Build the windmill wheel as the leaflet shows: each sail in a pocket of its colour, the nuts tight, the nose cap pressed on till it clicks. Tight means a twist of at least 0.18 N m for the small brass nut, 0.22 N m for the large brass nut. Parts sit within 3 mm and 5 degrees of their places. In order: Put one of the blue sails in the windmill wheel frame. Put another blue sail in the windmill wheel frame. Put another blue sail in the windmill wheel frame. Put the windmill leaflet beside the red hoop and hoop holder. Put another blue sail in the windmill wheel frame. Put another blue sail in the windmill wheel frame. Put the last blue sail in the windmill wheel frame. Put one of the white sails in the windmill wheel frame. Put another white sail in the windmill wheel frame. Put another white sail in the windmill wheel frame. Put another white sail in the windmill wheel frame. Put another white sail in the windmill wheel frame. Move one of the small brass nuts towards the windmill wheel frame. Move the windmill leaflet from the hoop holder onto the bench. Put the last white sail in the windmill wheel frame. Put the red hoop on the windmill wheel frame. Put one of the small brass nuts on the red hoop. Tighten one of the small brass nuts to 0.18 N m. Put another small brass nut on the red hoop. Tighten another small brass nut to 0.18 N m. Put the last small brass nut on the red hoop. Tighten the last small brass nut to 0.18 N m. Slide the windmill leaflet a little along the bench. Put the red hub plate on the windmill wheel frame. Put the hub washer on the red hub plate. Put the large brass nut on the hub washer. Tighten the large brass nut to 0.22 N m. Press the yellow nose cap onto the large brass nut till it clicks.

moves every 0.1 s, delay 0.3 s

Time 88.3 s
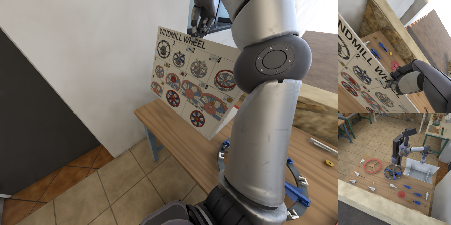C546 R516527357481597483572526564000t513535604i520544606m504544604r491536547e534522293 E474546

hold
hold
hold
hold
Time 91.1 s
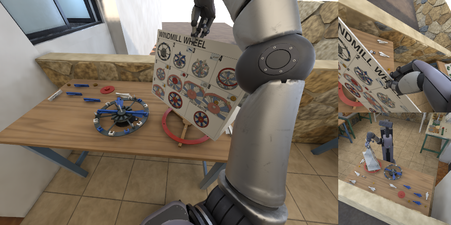C546 R516527357480597483572526565000t513535604i520544606m504544604r491537547e533522293 E474546

hold
hold
hold
hold
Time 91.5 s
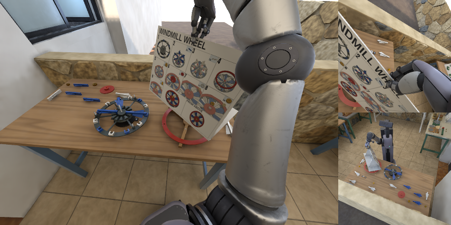C546 R517527357481597483572526564000t513535604i520544605m504544604r491537547e534522292 E474546

R504508494500501500500
R508519490500502500500
R509532488
R507538491
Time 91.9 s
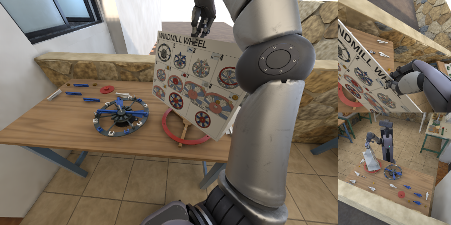C546 R517527357481597483572526564000t513535604i520544606m504544604r491537547e535521292 E474546

R502539494
R500536496
R499524497
R500512498
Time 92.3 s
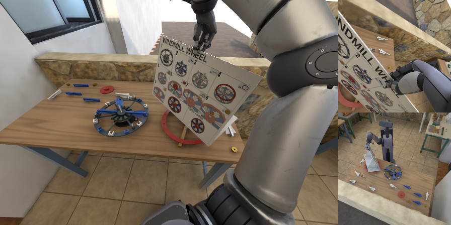C546 R519538354480597483573526563000t513535604i520544605m504544604r491537547e546521289 E474546

hold
R499499499
hold
hold
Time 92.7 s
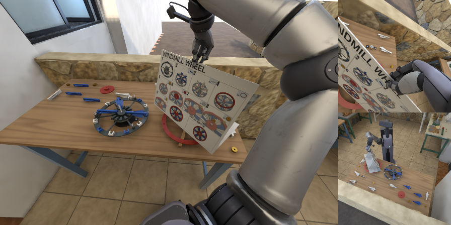C546 R520546354480597483573526563000t513535604i520544605m504544604r491537547e553523288 E474546

hold
hold
R499498499
R499497500
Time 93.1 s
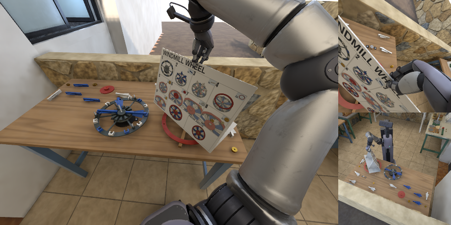C546 R520546354480597483573526563000t513535604i520544606m504544604r491537547e553523288 E474546

Re501502503
hold
hold
hold
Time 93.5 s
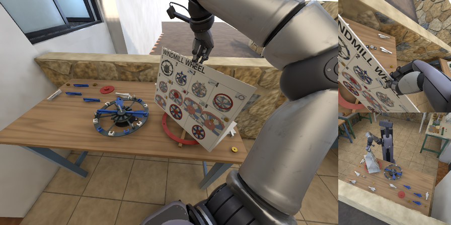C546 R519545354480597483573526563000t513535604i520544605m504544604r491537547e552523288 E474546

hold
R499508498
R499517498
R500526498
